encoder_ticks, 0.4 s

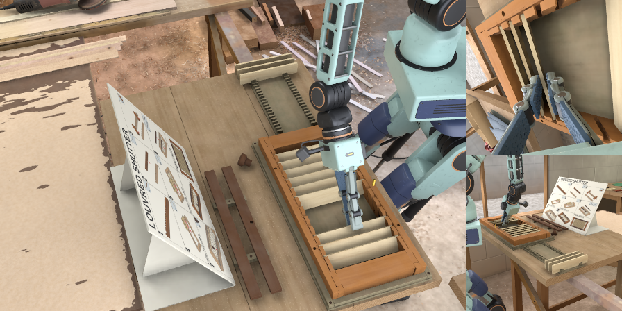R joints -25 39 14 129 96 28 -71, 270 394 44, -16 62 -77, 18 -75 -64, 12. Torso joints 338. Camera 548 1135 1056, -2 -69 -73, -100 5 -2
1760,2496,2203,3516,3136,2371,1235,12,338

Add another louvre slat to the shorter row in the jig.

1778,2448,2192,3539,3069,2384,1291,12,338
